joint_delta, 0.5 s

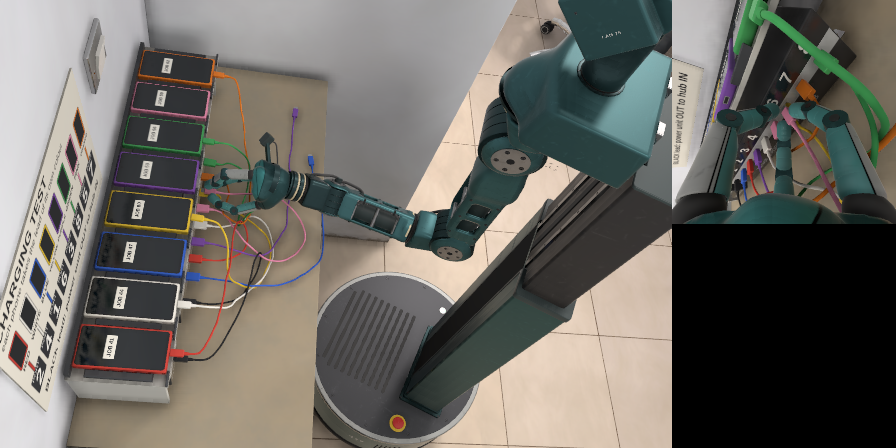R joints -9 -8 102 -44 20 -133, 548 131 71, 86 37 -37, -34 -14 -93, 15, tips 0 -15 152, 14 8 153, -13 8 152. Torso joints 663. Base. Camera 205 733 1228, 7 -49 -87, -89 -41 17

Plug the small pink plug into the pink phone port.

R500500498503501496499t500500500i499499499m500500501 B500500500
